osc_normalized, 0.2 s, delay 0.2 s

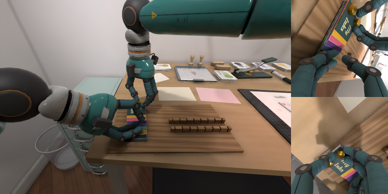R 524 8 45, 0 0 -100, -60 -80 0, 17, tips 0 -18 145, 12 17 147, -12 17 147. L 424 16 43, 39 -66 -64, 42 -50 76, 8, tips 0 13 145, 12 -12 147, -12 -12 147. Base. Head -1 35. Camera 195 -2 286, 82 -1 -57, -2 -100 0

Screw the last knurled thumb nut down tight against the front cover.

[-0.004, -0.001, -0.002, -0.002, 0.013, 0.288, 1.00, 0.000, 0.013, 0.000, 0.000, -0.009, 0.000, 0.000, -0.014, 0.000, 0.000, 0.000, 0.000, 0.000, 0.000, 0.000, 0.83, 0.000, 0.000, 0.000, 0.000, 0.000, 0.000, 0.000, 0.000, 0.000, 0.000, 0.000, 0.000, 0.000, 0.000]
